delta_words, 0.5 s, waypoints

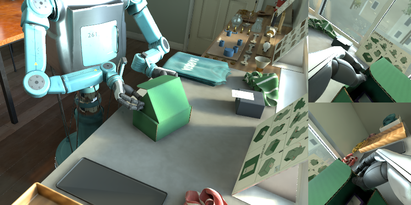R -3 564 841, 91 26 -31, -32 -1 -95, 6, tips 15 38 124, 22 59 126, 4 59 126. L 129 565 965, 26 24 -93, -96 0 -27, 1, tips 15 -38 124, 21 -54 127, 5 -54 125. Base. Camera 688, 4 55 83, 100 -8 0

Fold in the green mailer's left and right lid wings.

R right 0 tipaway 0 open 16t500491500i499506499m500507499 L left 2 down 4 near 2 tipaway 1 cw 1 close 1t502484494i498515494m499503498 B500500500
